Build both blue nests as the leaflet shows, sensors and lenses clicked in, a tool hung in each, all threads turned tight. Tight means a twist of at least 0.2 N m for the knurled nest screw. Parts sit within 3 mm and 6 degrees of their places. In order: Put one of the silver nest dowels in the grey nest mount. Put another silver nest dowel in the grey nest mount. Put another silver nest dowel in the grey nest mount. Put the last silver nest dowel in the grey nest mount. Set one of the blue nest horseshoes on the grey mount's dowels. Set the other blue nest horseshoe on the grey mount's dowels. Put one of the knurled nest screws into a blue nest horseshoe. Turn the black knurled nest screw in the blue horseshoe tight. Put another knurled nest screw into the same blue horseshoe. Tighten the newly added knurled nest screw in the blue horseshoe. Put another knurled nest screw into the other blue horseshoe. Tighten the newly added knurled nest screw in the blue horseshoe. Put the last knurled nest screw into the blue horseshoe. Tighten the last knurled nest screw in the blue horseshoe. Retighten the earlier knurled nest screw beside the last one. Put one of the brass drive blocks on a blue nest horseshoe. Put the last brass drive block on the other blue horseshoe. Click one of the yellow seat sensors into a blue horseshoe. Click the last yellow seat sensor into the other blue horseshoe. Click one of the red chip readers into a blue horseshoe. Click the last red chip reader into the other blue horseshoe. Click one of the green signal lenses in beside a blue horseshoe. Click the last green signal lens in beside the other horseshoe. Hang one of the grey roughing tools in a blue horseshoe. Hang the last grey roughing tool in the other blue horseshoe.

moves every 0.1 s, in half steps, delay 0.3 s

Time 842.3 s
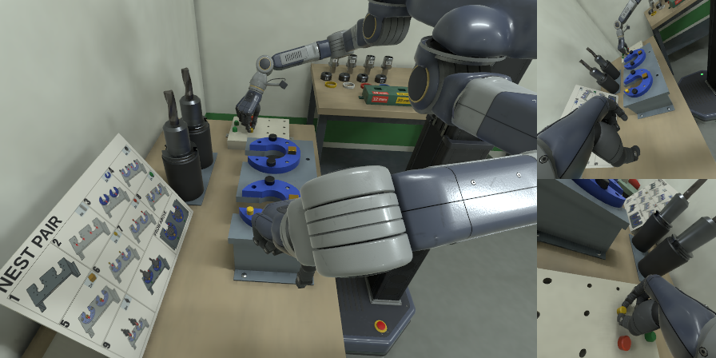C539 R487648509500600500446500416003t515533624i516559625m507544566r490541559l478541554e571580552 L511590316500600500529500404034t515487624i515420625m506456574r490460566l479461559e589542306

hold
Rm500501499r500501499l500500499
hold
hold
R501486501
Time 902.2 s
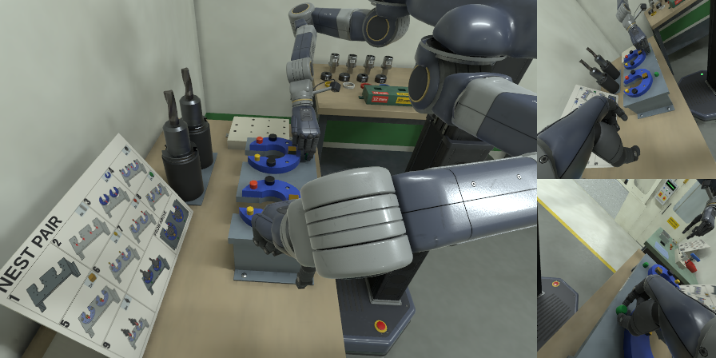C539 R533625434502600495513495401005t515534624i515562625m507545563r490543557l478542551e532558538 L511590316500600500529500404034t515487624i515420625m506456574r490460566l479461559e589543306

hold
hold
R503510503
R503502503
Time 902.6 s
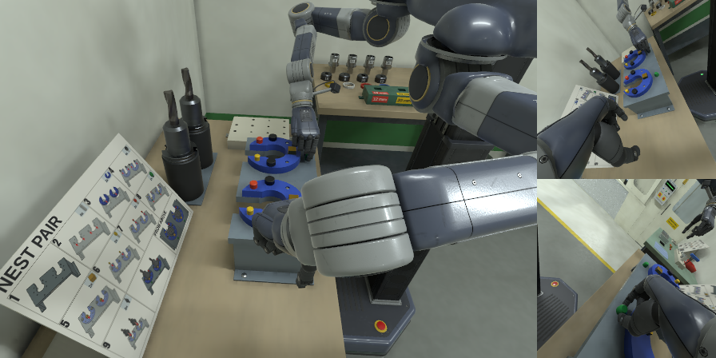C539 R532626434501600494512494401004t515534624i516561625m507545563r490543556l478542551e532558538 L511590316500600500529500404034t515487624i515420625m506456574r490460566l479461559e589543306

R504496501
R504490501
Rt505537481
hold
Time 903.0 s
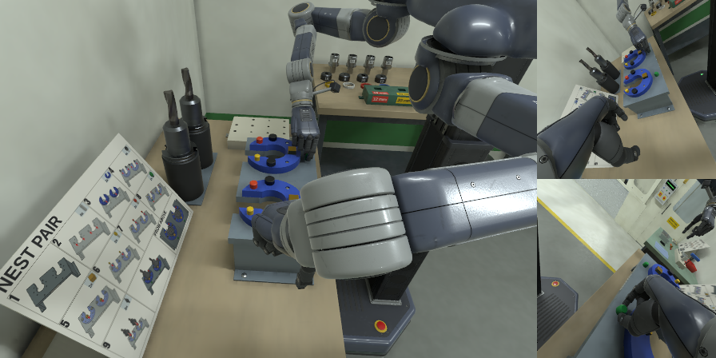C539 R532626434502600495512495401005t515534624i516561625m507545563r490543556l478542551e532557537 L511590316500600500529500404034t515487624i515420625m506456574r490460566l479461559e589543306

R503492503
hold
Ri506466482
R506502503t505528487i505473487
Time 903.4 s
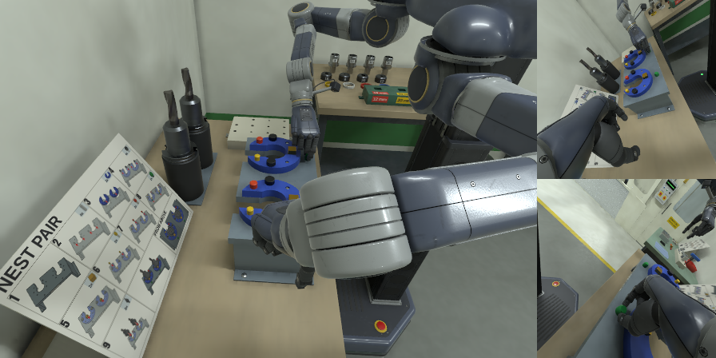C539 R532625434502600495512495401004t515534624i516560625m507545563r490543556l478542551e532557538 L511590316500600500529500404034t515487624i515420625m506456574r490460566l479461559e589543306

R509508506t507512495i503485493
Rt505493503i499501500m500498504r500500503l501498502
Rt504482506i498513503m500498507r500498506l501498505
Rt503476505i497518503m499499509r500496505l500499504
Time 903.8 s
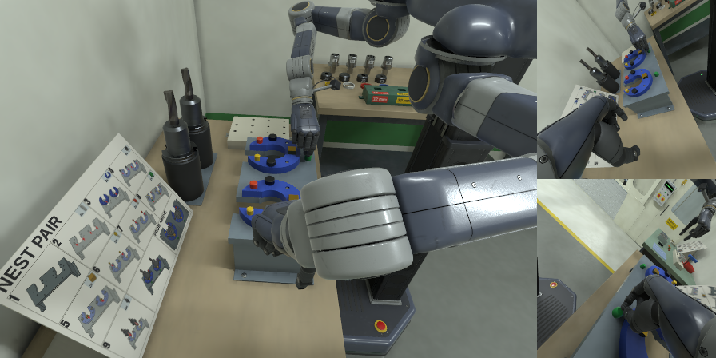C539 R532623433501600494512494401000t510549618i517552622m507545562r490543556l478542551e532557538 L511590316500600500529500404034t515487624i515420625m506456574r490460566l479461559e589543306

Rt505472506i498514502r500498505l499501504
Rt505469505i498507500m500501504r500501503l500499504
Rt505470505m500500502r500501503l501499504
Rt504473504m500500502r500500502
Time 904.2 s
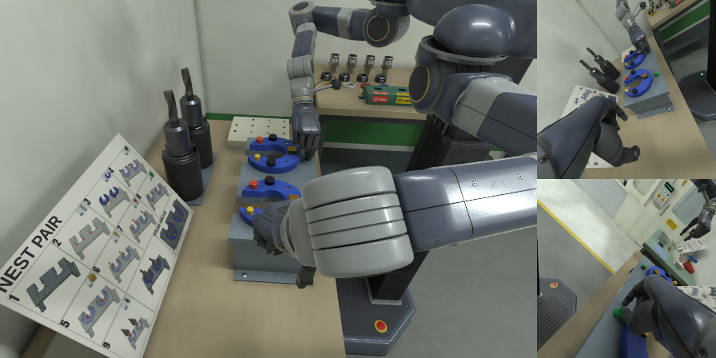C539 R533623434502600494512494401000t512543619i517566625m506543570r490540561l478540555e532557538 L511590316500600500529500404034t515487624i515420625m506456574r490460566l479461559e589543306

Rt500499500
Rt498509500r500499501
hold
hold
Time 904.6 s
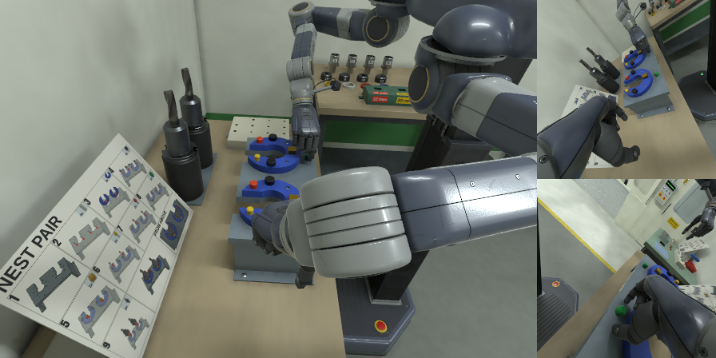C539 R533625435502600495513495401029t517513625i515570625m506543574r490541565l479539559e532557538 L511590317500600500529500404034t515487624i515420625m506456574r490460566l479461559e589543306

hold
hold
hold
hold
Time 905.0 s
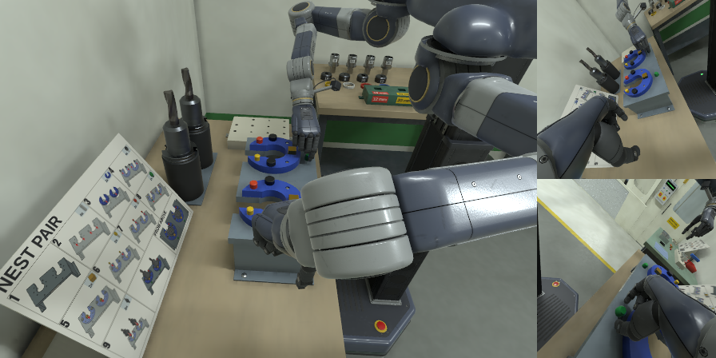C539 R533624435502600495513495401020t515522625i515570625m506543574r490540566l479539559e532557538 L511590316500600500529500404034t515487624i515420625m506456574r490460566l479461559e589543306

hold
R501492501
R501486501
R503484503
R503484503
hold
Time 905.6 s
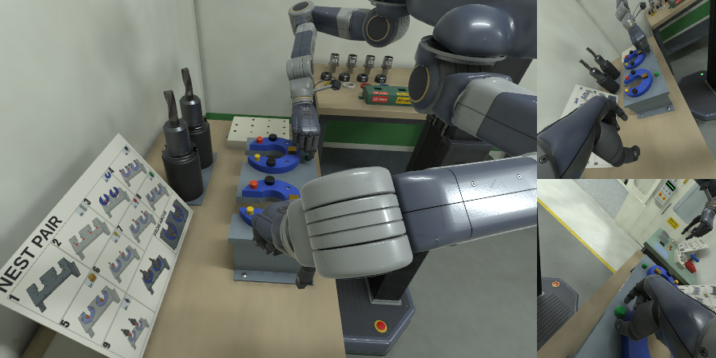C539 R533623434502600495513495401020t515523625i515570625m506543574r490540566l479539559e532556538 L511590316500600500529500404034t515487624i515420625m506456574r490460566l479461559e589543306

R503496500
hold
hold
hold
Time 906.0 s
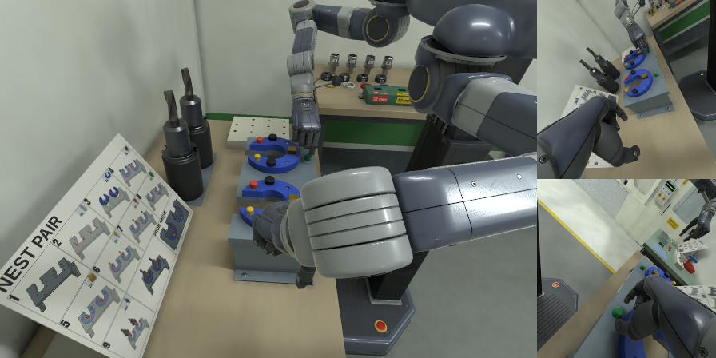C539 R533621434502600495513495401020t515523625i515570625m506543574r490540566l479539559e532555538 L511590316500600500529500404034t515487624i515420625m506456574r490460566l479461559e589543306

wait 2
R501502501t499505500i500496501
hold
R503502500t500505500i500495500
Rt500505500i500493500
Rt500505500i500493500
Rt500505500i501494500
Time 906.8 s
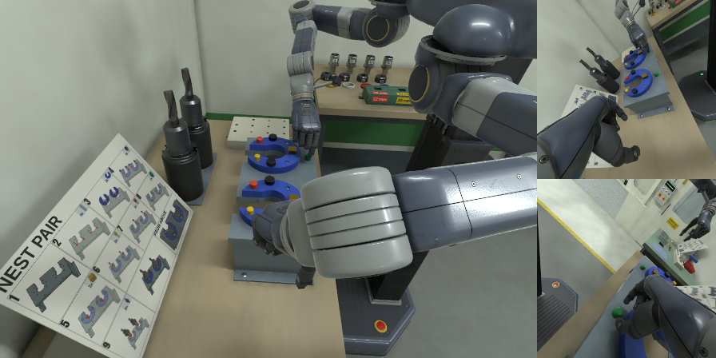C539 R533621434502600495513495401014t515527625i515567626m506543574r490540566l479539559e532556538 L511590316500600500529500404034t515487624i515420625m506456574r490460566l479461559e589543306

Rt500505500i501493500
Rt500505500i501493500
Rt500505500i501493500
Rt500505500i501494499
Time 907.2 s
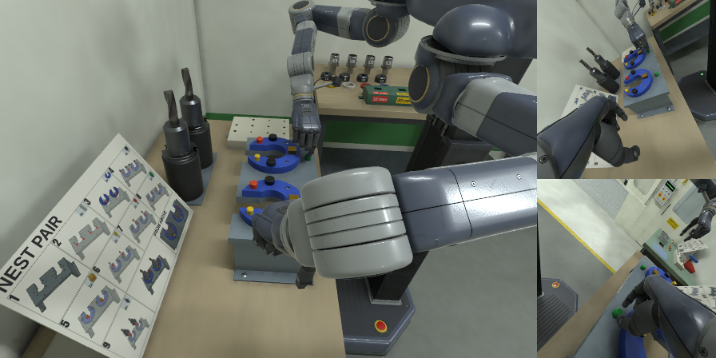C539 R533621434502600495513495401005t515532625i516560626m506543574r490540566l479539559e532556538 L511590316500600500529500404034t515487624i515420625m506456574r490460566l479461559e589543306

Rt500505500
Rt500506500
R503506503t500505498i500494498
R503514503t502517493i503482493m500500498r500500498l500500499
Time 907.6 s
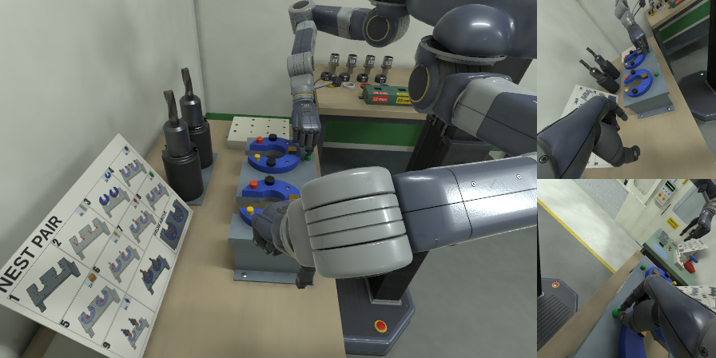C539 R533621434502600495513495401000t515538625i517552626m506543574r490540566l479539559e532556538 L511590316500600500529500404034t515487624i515420625m506456574r490460566l479461559e589543306

R501516501t501510496i502489496m500500497r500500497l501500497
R503520503t501507497i502492497m500500497
R501524504t501507498m500500497r500500497
R501530504i501492497r500501498l500501499e497506497
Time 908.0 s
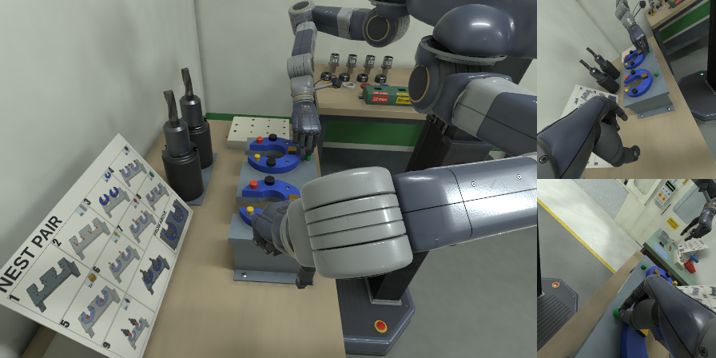C539 R533623434502600495512495401000t515540624i517550625m506543573r490540565l479539559e532557538 L511590316500600500529500404034t515487624i515420625m506456574r490460566l479461559e589543306

Rr500501499e497510494
Rr500501501
R500530503m500500501l500500501
hold
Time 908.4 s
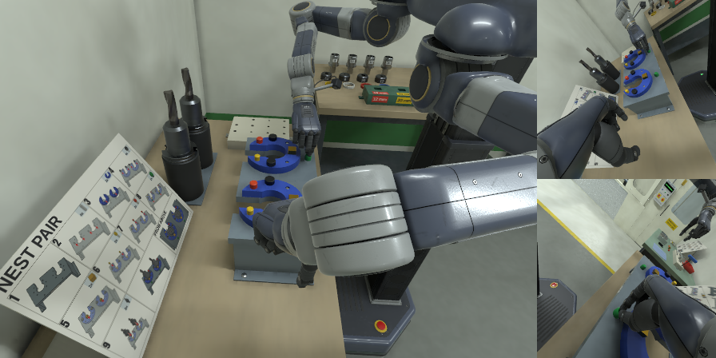C539 R533623434501600494512494401000t515540624i517551626m506543570r490540562l479539556e532556538 L511590317500600500529500404034t515487624i515420625m506456574r490460566l479461559e589543306

R500520503
R500510503
R500500503
R500492503
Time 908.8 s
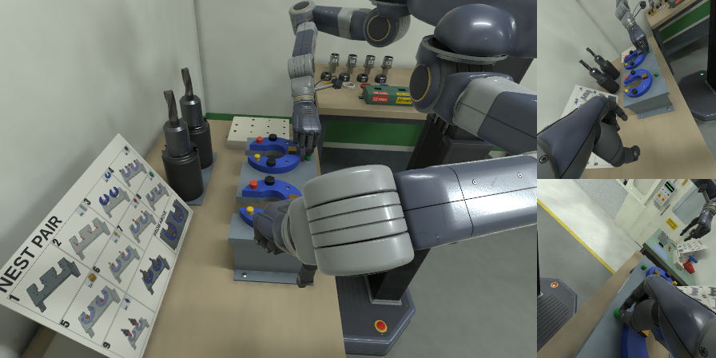C539 R533623434501600495512495401000t514541624i517551626m506543570r490541563l479540557e532556538 L511590317500600500529500404034t515487624i515420625m506456574r490460566l479461559e589543306

R503492503
Rt501508497i502491497
Rt501510497i502490497
R501498501t501511496i502489496m500500499r500500499l500500499
